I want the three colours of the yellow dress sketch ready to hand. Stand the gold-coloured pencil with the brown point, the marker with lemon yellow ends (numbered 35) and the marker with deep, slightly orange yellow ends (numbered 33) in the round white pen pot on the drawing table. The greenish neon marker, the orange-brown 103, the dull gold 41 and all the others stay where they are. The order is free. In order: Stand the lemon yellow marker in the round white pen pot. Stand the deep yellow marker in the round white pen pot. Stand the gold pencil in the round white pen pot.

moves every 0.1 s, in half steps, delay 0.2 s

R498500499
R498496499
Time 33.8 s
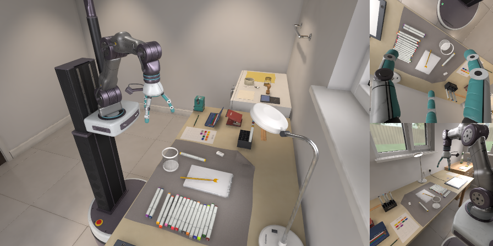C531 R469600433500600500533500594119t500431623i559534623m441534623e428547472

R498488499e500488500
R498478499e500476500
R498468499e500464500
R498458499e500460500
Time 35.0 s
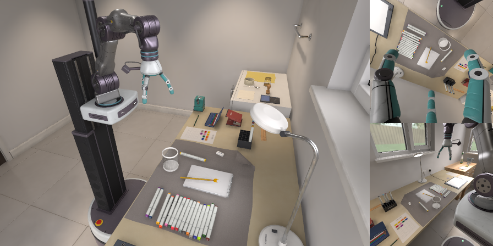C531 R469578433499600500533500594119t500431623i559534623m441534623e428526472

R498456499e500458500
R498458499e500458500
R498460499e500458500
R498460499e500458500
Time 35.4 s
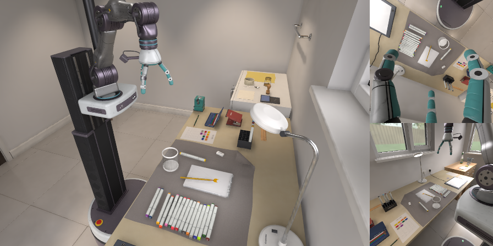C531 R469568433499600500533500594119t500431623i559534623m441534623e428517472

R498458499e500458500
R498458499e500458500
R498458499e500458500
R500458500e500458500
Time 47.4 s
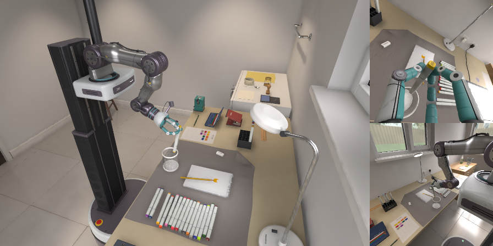C531 R486636456581544460455501411007t500481624i505503619m495503618e468562465

R478498498
hold
R497500497
hold
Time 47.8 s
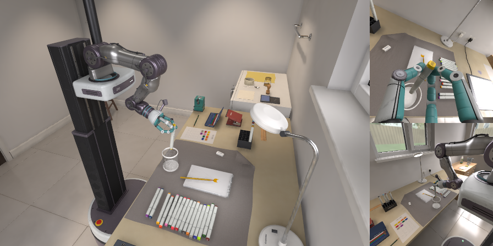C531 R483635455580542458452506413007t500481624i505503619m495503618e467565464

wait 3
R497500497
hold
hold
R498500499501500498500
hold
R498506499500500500500
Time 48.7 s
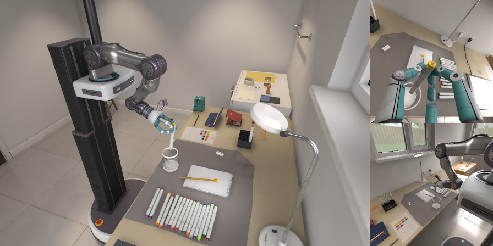C531 R483635455580542458451506413007t500481624i505503619m495503618e467565464

R498516499
R498532499
R498548499
R498560499
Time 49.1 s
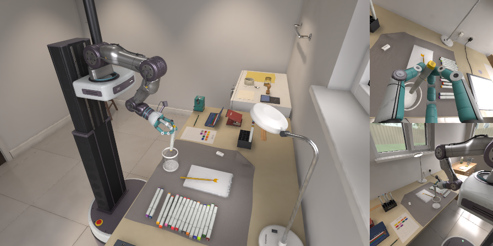C531 R483639455580542458451506413007t500481624i505503619m495503618e466568464

R498564499
R497562500
R497558500
R497548500
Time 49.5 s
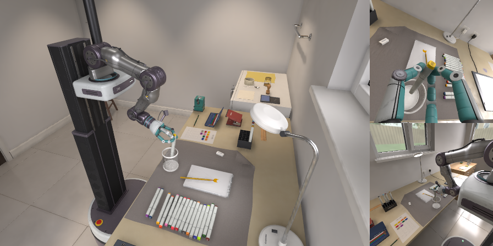C531 R483652455580542458451506413007t500481624i505503619m495503618e464580465

R497540500
R498530499
R498522499
R497514500
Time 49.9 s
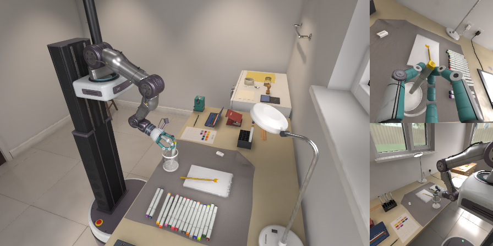C531 R483662455580542458451506413007t500481624i505503619m495503618e462588466

hold
R498500499
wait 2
Rm508495495
Rt500515493i495497497m505497497
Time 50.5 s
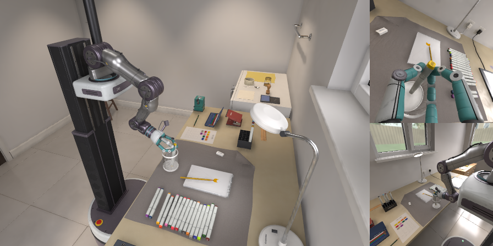C531 R483663455580542458451506413007t500481624i505503619m495503618e462589466

Rt500507496i504502501m497502501
Rt500498499i513508504m487507504
Rt500495499i516509504m485509504
Rt500495499i516509504m484509504
Rt500496500i509505502m491505502
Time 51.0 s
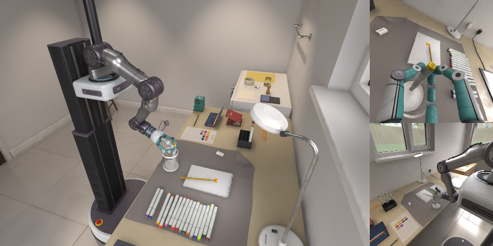C531 R483663455580542458451506413026t500478623i516509622m484509622e462589466

Ri503502501m497502501
hold
R493492502502500501500
R485482506503500505500
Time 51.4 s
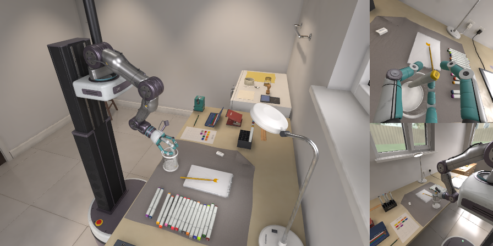C531 R483663455580542458451506413036t500475623i522512623m479512623e462589466

R477466502508502515500
R470450493514506527500t500501500i498499500m501499500
R474446478505500538500t500503499i496497498m504498498
R484454460489488548500t500507498i490494496m510494496
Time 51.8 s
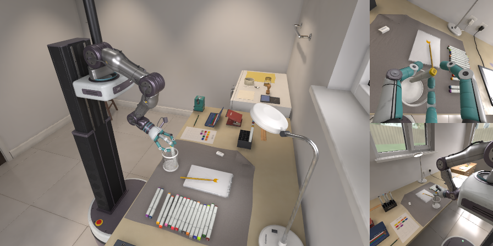C531 R479656456574553460449506414035t500476623i521512623m479512623e464579463

R494466451478476552500t500503499i495497498m504498498
R500476448475466552500t500499501i502501501m498501501
R503486450474460549500
R503490450477458549500
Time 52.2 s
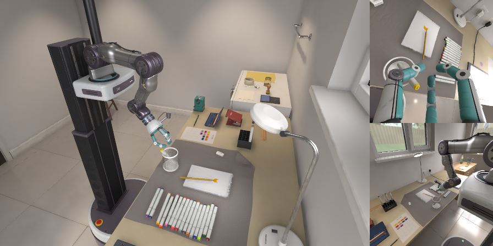C531 R477649447557572461466478409024t500480622i515509621m484509621e462556456

R503494450481456547500m498501501
R503496453484454544500
R503498453485452542500
R501500452489450541500
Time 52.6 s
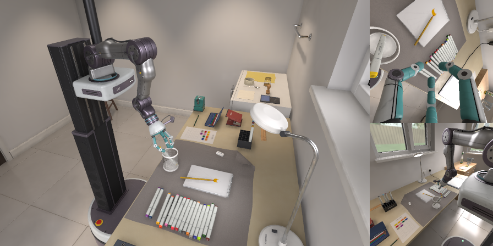C531 R477649437543584466507460409031t500477623i519511623m480511623e458544453

R501502452492448540500
R499504452495446540500
R499504452498444537500
R497506453502442535500
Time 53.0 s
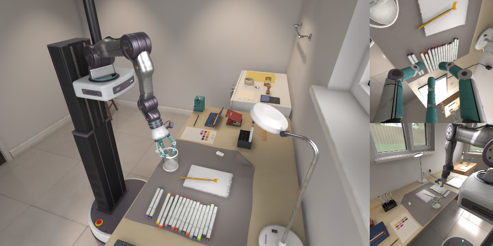C531 R478650426526593476557465426031t500477623i519511623m480511623e454541449

R497508453504440532500
R496510455507440529500
R495512456509446526500
R494516458512454523500
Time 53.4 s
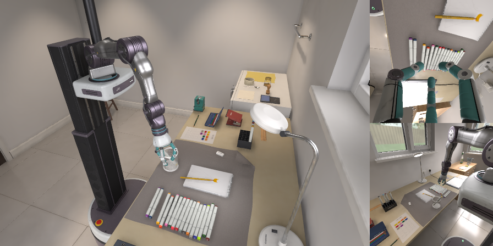C531 R478652417512598487589484457031t500477623i519511623m480511623e451545445

R497516463514468517500
R496516471512484513500
R497516479509496508500
R497518487505500504500
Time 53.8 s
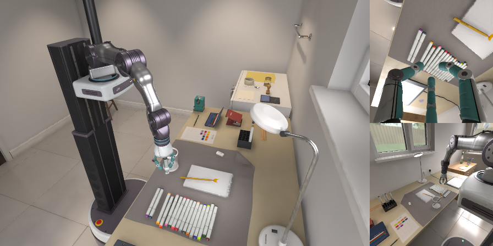C531 R477655410502600498597497475031t500477623i519511623m480511623e450557442

R497512495
hold
hold
hold
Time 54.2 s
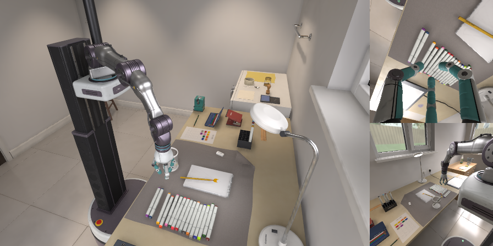C531 R477658408500600500597500475031t500477623i519511623m480511623e449563441

hold
hold
R500500500
R502500501
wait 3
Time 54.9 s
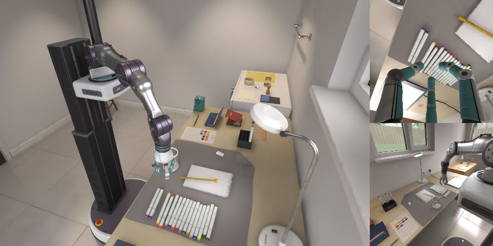C531 R477658408500600500597500475031t500477623i519511623m480511623e449563441

R497502500
R497514500e500516500
R499528502e502530501
R499542502e500544500
R499544502e500546500
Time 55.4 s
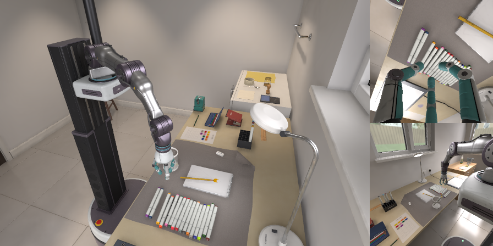C531 R477661408500600500597500475031t500477623i519511623m480511623e449567441

R497538500e500540500
R498526499e500528500
R497526500e501528498
R499528502e503530500
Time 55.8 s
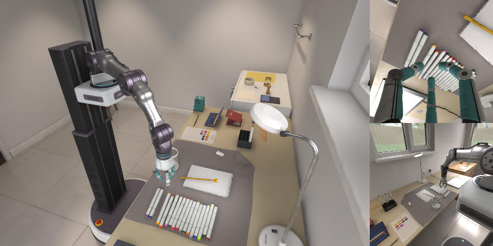C531 R477670408500600500597500475031t500477623i519511623m480511623e449575441

R499532502e501532498
R500538500e500540500
R498542499e500544500
R497542500e500544500
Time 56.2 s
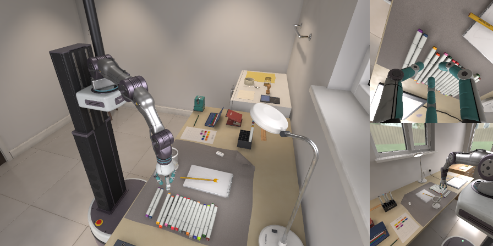C531 R477676409500600500597500475031t500477623i519511623m480511623e449582441

R497534500e501536498
R499532502e503534500
R499530502e503532500
R499522502e503522500
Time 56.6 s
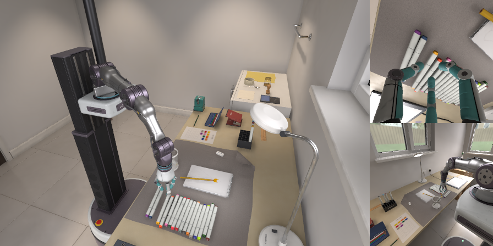C531 R477684408500600500597500475031t500477623i519511623m480511623e449590441

Re501510498
Re501502498
hold
hold
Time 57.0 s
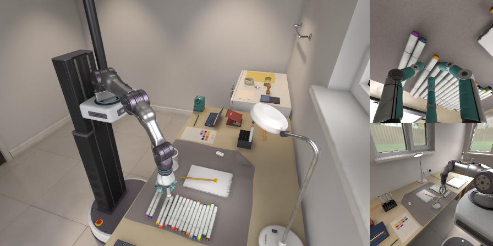C531 R477688409500600500597500475031t500477623i519511623m480511623e449593441

hold
R497502500
R497506500
R497508500
R497508500
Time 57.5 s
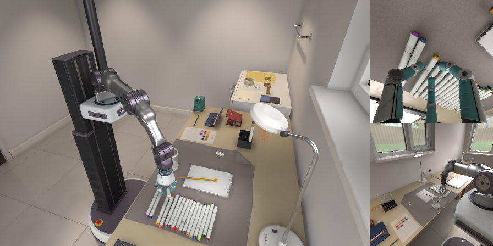C531 R477688409500600500597500475031t500477623i519511623m480511623e449594441

R497508500
R497510500
R497510500
R497508500
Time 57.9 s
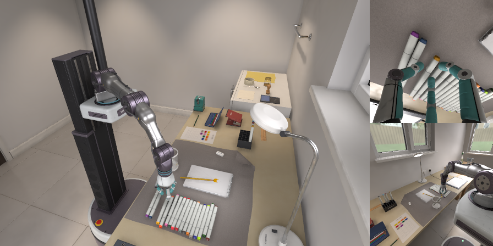C531 R477691409500600500597500475031t500477623i519511623m480511623e449596441

R499508502
R499508502
R499508502
R499498502
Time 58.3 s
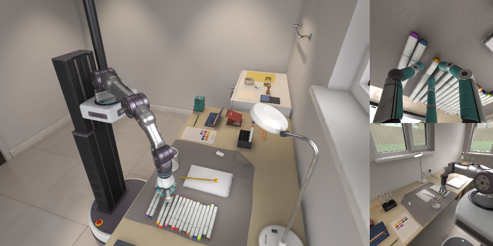C531 R477692409500600500597500475031t500477623i519511623m480511623e449598441

hold
hold
hold
R498500499
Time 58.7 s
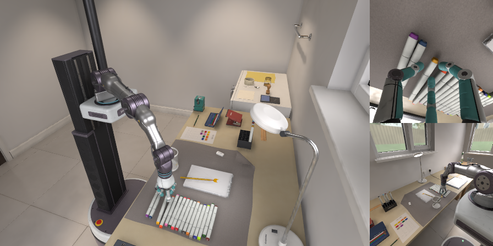C531 R477692409500600500597500475031t500477623i519511623m480511623e449597442

hold
hold
R496498502
R493498502
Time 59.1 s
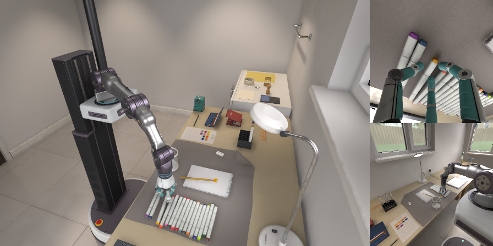C531 R477693408500600500597500475031t500477623i519511623m480511623e449598441

R493498502
hold
R500496500
R503494500
